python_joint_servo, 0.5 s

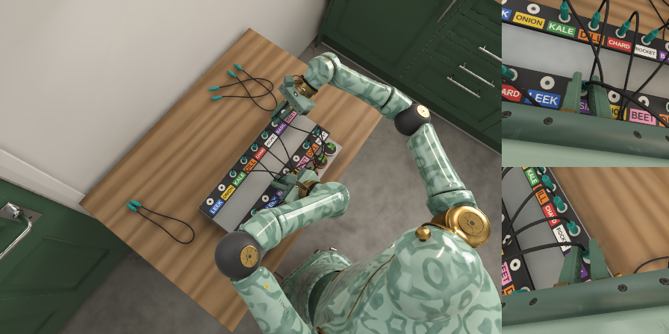R joints 98 34 -75 63 -88 88 -85, 654 -135 121, 6 70 -71, 100 -9 -1, 12. L joints 128 3 -107 115 -147 110 91, 494 -4 117, 68 16 -71, 24 -97 1, 12. Torso joints 224. Base. Camera 364 261 1030, 22 -24 -95, -63 -78 5
right.servo_j([1.703, 0.587, -1.304, 1.106, -1.536, 1.541, -1.481])
right.gripper.move(0.012)
left.servo_j([2.230, 0.051, -1.873, 2.002, -2.567, 1.925, 1.589])
left.gripper.move(0.012)
torso.move(0.224)
base.move(0.000, 0.000, 0.000)

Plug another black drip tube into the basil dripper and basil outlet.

right.servo_j([1.675, 0.585, -1.304, 1.100, -1.534, 1.520, -1.493])
right.gripper.move(0.000)
left.servo_j([2.204, 0.047, -1.889, 1.993, -2.580, 1.912, 1.599])
left.gripper.move(0.000)
